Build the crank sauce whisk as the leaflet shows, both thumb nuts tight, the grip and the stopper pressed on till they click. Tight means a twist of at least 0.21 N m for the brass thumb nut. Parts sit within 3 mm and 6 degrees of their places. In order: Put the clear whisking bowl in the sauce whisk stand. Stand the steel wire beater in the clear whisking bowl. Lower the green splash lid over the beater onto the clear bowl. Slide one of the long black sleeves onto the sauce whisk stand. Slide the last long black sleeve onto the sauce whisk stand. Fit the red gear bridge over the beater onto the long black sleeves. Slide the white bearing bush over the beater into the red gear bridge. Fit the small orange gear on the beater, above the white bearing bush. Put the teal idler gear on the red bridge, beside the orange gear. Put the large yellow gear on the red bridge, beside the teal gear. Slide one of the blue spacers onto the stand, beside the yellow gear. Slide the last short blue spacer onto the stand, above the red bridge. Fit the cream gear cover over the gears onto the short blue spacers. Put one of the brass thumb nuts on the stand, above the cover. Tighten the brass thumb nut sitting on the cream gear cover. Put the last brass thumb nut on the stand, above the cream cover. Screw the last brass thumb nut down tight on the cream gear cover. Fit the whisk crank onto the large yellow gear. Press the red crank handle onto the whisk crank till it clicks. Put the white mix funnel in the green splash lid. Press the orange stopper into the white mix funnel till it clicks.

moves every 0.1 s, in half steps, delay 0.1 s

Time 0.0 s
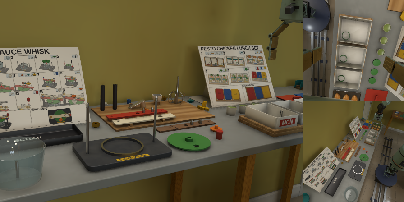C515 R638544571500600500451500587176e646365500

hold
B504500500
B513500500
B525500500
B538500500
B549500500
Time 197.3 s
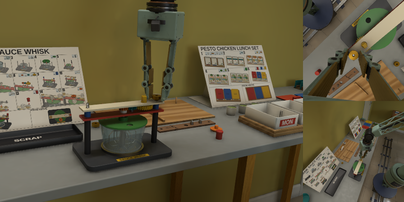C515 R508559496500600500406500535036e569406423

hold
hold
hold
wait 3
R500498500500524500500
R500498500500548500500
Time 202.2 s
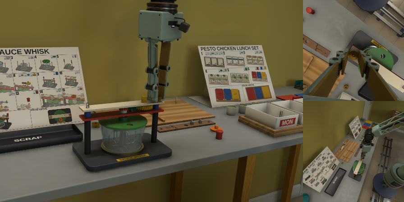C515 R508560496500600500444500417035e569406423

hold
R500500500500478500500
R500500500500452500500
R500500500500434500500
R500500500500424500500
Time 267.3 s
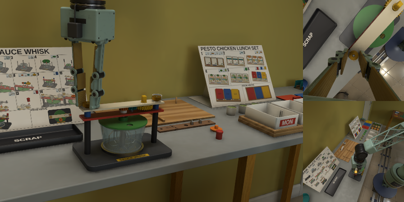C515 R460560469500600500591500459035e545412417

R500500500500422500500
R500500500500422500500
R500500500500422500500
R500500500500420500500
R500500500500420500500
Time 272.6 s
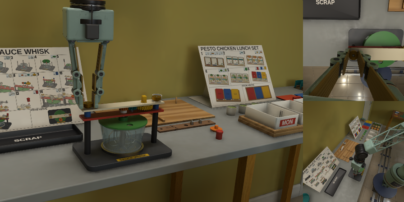C515 R460560469500600500595500530027e545412417

R500500502500582500500
R500500502500582500500
R500500500500582500500
R500500500500584500500
R500500500500584500500
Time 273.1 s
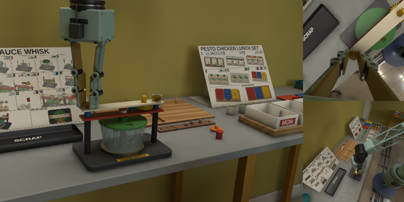C515 R460560469500600500590500457027e545412417

R500500502500582500500
R500500500500574502500
R500500500500562502500
R500500500500540500500
hold
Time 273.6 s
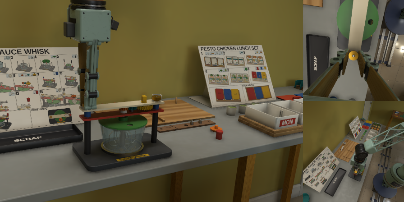C515 R460560469499600500544501410029e545412417

hold
hold
R500500500500500502510
R500500500500500502507
hold
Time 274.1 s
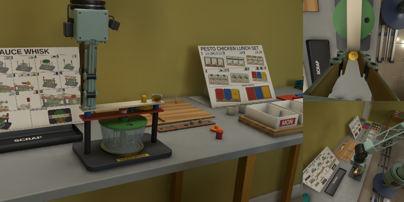C515 R460560469500600500538500408028e545412417

hold
R500498500
hold
hold
hold
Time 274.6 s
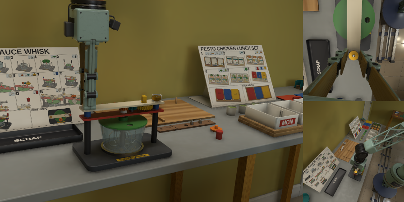C515 R460560469500600500538500408036e545412417

R500482500500500500507
R501462504
R507450521501500498500
R512456548
R523480583501498496500
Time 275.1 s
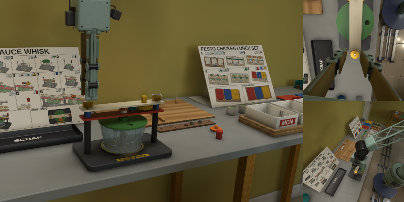C515 R461553472500600501538501408043e548410416

R532506612500496494500
R534526626502496493500
R534532628502496493500
R536534625505496495500
R536540627507496494500
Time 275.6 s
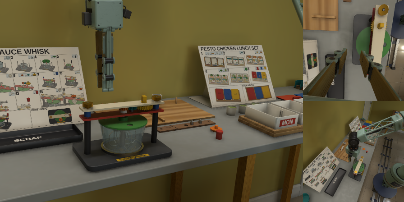C515 R469555501504600500541499409043e545416430

R538540625509494494500
R536538625509494494500
R536538625507496494500
R536538625507496494500
R534540628509496494500
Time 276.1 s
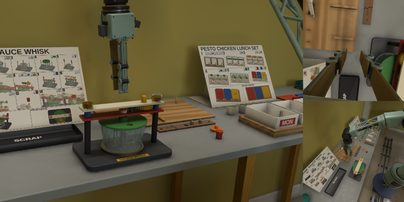C515 R478564533509600502545498411043e541426450

R534540626509496494500
R536538625509496494500
R536540625509496494500
R536540625509494494500
R536540625509494496500
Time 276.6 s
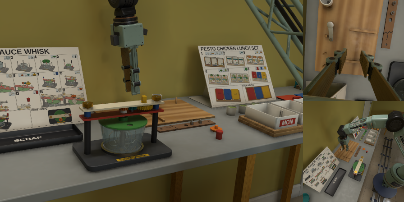C515 R487574565514599505548498412043e538441471

R535538623509496496500
R533536615509496496500
R525530593507496496500
R519522565507496496500
R511510534
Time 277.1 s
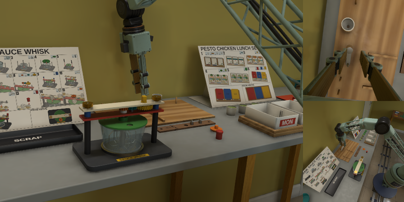C515 R494582592517598508551498414043e538459490

hold
hold
R498502500
R498504500
R498516500
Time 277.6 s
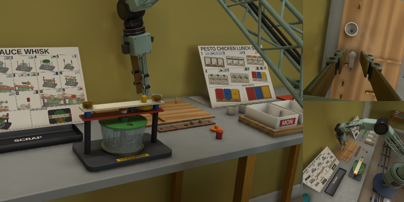C515 R495583595518598510551500414043e538461492

R498532500
R500546502
R500548500
R500538500
R500524500
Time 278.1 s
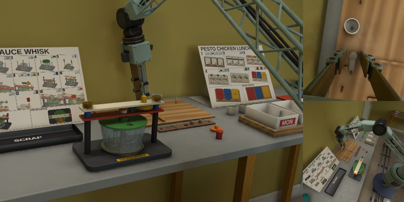C515 R495593595518598510551500414043e537464493

R500510500
R500504500
hold
hold
R500500500500500500460
R500500500500500500460
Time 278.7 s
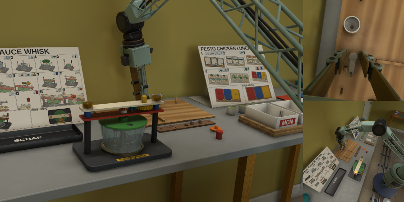C515 R495595595518598511551500414043e536465494

R500500500500500500460
R500500500500500500467
hold
hold
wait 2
R500482500
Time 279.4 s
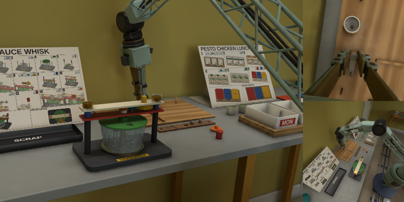C515 R495595595518598511551500414025e536465494

R500462500
R500440500
R500432498500496500500
R499428480498484500500
R500430459497468503500
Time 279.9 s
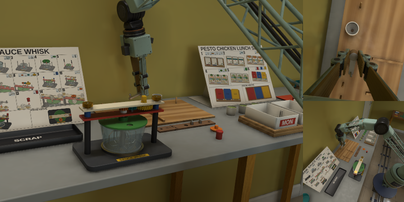C515 R495583595517598512554501416025e538460491

R500442434497450505500
R498456420493436506500
R496468412491430504500
R498470412488428503500
R498470412488430503500
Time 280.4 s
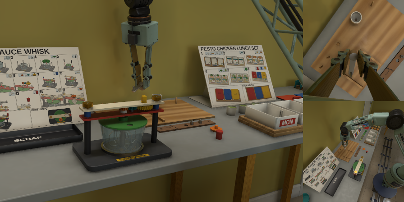C515 R494571576507599515588501453025e546440475

R498468412488430501500
R498468412485428500500
R496468410485428500500
R496470412485428498500
R498470410487428497500
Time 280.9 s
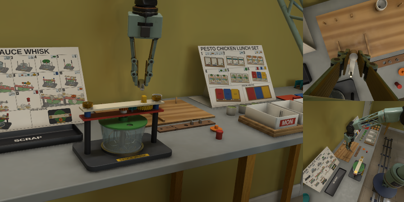C515 R494563553499600510599500517025e553426459

R498470412488430495500
R498470412488430495500
R498470412488428493500
R498470412489428490500
R498468410489428490500
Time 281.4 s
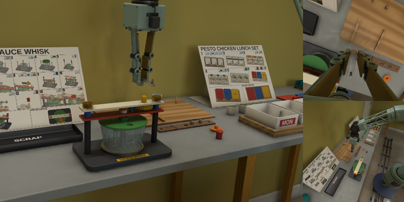C515 R494555530500600502568499573025e557417445

R496470412491428490500
R496474412493428489500
R498478412493430489500
R498484412495430489500
R499488414496430491500
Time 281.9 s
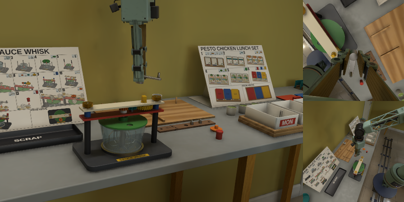C515 R494548507507600501510498599025e559411431

R497492414498430490500
R498496420500434490500
R497508437500450492500
R498516459499468494500
R498514484496484499500
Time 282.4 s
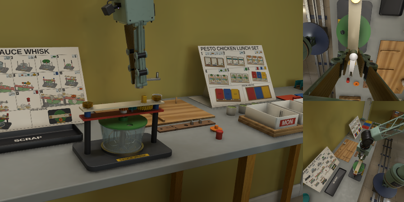C515 R494548488513599509456498590025e562406416

R499504496
hold
R500500500
R502500500
R510506508
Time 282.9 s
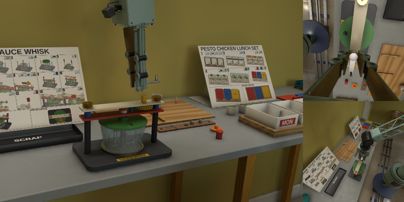C515 R494549487513599507452500588025e562406416

R518512516501500498500
R521520519
R518526516
R511528510
R503526503
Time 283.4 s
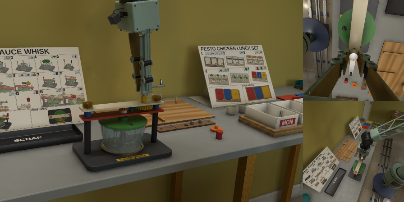C515 R498554490513599507452500588025e562406418

R500518500
hold
hold
R500506502498500500500
R500502502499500502500
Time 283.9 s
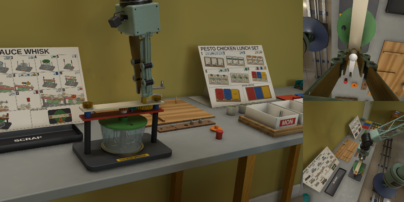C515 R498555490514599508452499588025e561406419

hold
R500502500500500500500
R498504499
R500506498501500498500
R500506500
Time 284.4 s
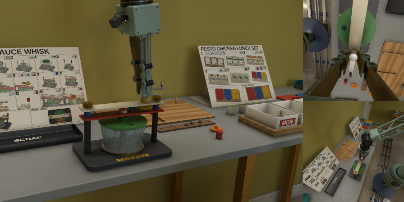C515 R498555490513599508452499588025e561407419

hold
hold
hold
hold
R500502500
hold
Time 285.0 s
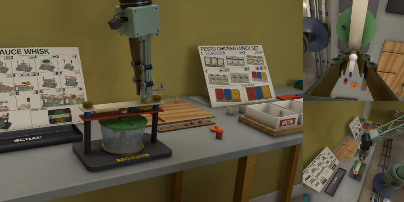C515 R498556490514599508452499588025e561407419

R500502500
hold
hold
R500506500
R500510500
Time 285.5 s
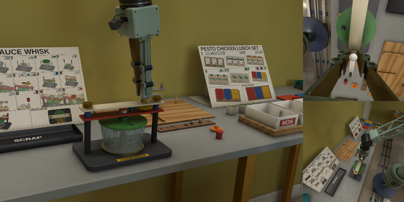C515 R498556490514599508452499588025e561407419

R500514500
R500512498
hold
R498502500
hold
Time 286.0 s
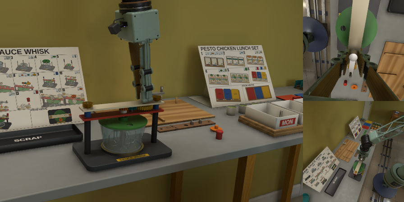C515 R498559490514599509452499588025e559407420

hold
hold
R500500500500500500510
R500500500500500500508
hold
hold
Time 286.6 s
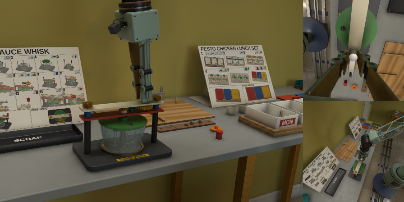C515 R498559490514599508452499588027e559407420

hold
hold
R500484500500500500509
R500466500
R502446500
R504438501
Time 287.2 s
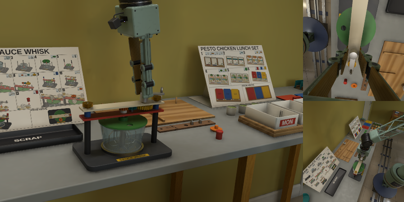C515 R498553490513599508452499588042e562406418

R521438509498500500500
R545448522499500502500
R580474538497500505500
R605496548495500505500
R616516553495500505500
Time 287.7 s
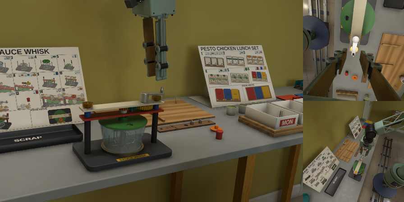C515 R509542496510599507452499588042e571403415

R615530554497500505500
R605550550499500502500
R596570546498500500500
R589584542500500500500
R588590538500500502500
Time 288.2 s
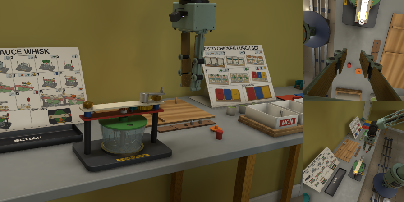C515 R537555509504600502452500588042e581403421

R584594539
R584594541500500502500
R582592537
R577586534500498502500
R558570527
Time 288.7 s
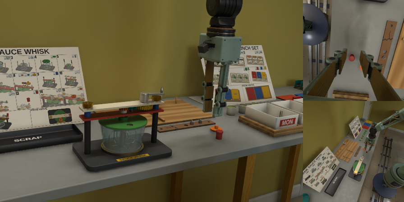C515 R559578519500600500451500587042e584408439

R542548518
R518524508
R507510502
R500502500
hold
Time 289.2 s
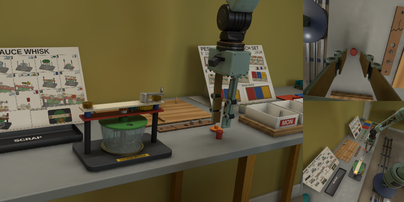C515 R566587522500600500451500587042e587412449

R498502500
R500512500
R500526502
R502538501
R502542500
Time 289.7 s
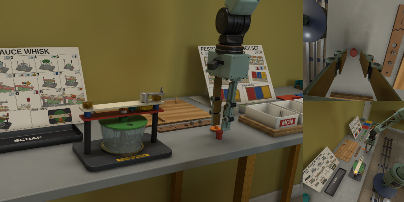C515 R566591522500600500451500587042e586413451

R502534500
R500522500
R500510500
hold
R500500500
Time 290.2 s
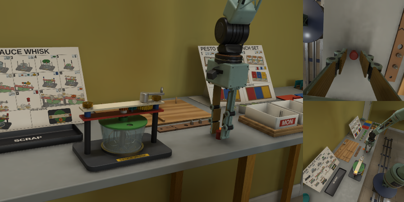C515 R566597522500600500451500587042e584416457

hold
R500500500500500500460
R500500500500500500460
R500500500500500500460
R500500500500500500465
hold
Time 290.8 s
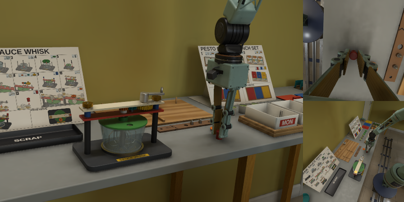C515 R566597522500600500451500587024e584416456

hold
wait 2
R500470500
R496440499
R481412490
R463408485498502500500
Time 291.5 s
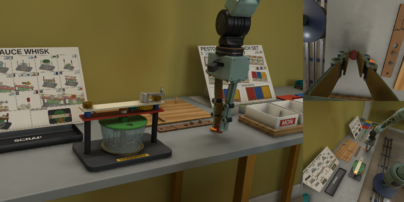C515 R565589522500600501451499587024e585413452

R439406472496502501500
R423410466495500503500
R412414460
R412414460495500505500
R412416460
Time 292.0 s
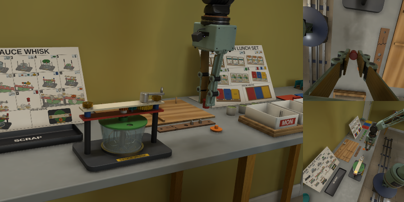C515 R548565514500600501452499587024e584405432

R412416460494500508500
R409416459
R407422459493500506500
R402440456495500505500
R402462456496500507500
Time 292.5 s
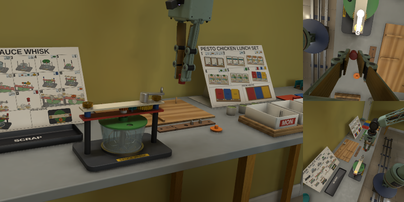C515 R525544504497600500452499588024e583402418

R421490464496500507500
R449510478
R475516490
hold
R500502500499502502500
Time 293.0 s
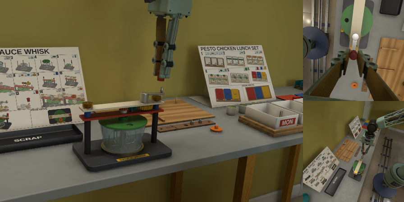C515 R511542497495600498452500588024e578402416

hold
hold
R505518503
R510534506
R508538506
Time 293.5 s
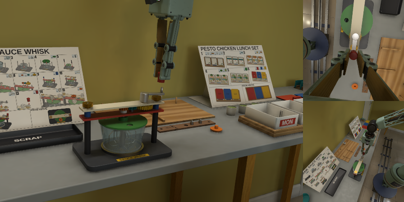C515 R512545498494600497453500588024e578402417

R502528501
R498522499
R498520499
R500512498
hold
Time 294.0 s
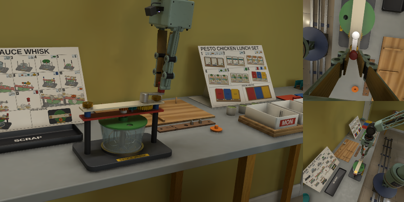C515 R512552498495600497453500588024e576403421

hold
hold
R502506501497498505500
R503508503494498510500
R505512503493500512500
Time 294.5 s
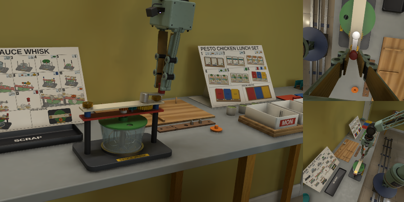C515 R513552498493600496452500588024e576403421

R503512503495502512500
R500516502
R498518499499500502500
R497524497
R495528497
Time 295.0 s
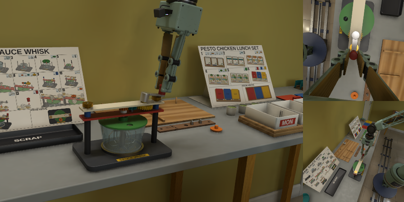C515 R513553499485599493452500588024e578404423

hold
R495526497
R497514497
R498502499500500498500
R497496497502500493500
R495492495504500491500
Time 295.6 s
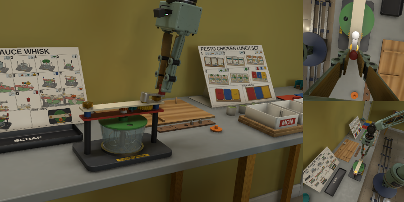C515 R513553499486599493452500588024e578404423

R495488495505500488500
R495488497504500491500
R496492499502500493500
hold
hold
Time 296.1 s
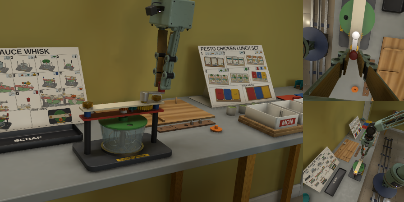C515 R512551498495600497453500588024e576403420

hold
hold
R500504500499498502500
R500510500
R500508502499498502500
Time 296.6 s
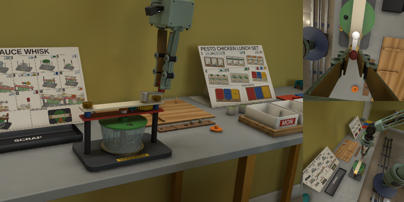C515 R512551498494600496452500588024e576404421

hold
hold
R498502499500500500510
R498502499500500500509
hold
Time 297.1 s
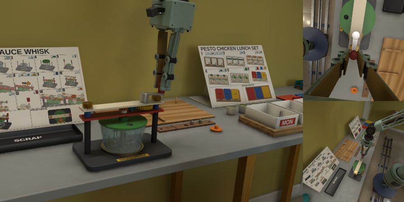C515 R512552499494600496451500587024e576404422

hold
hold
hold
R500474500500500500527
R501448504500502500500
R501438522500510500500
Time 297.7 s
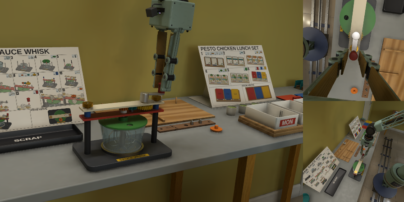C515 R512549499493600496451500587041e577403419

R501452551500520500500
R500482589500534498500
R500506614500544498500
R497532629499550496500
R501542628501552496500
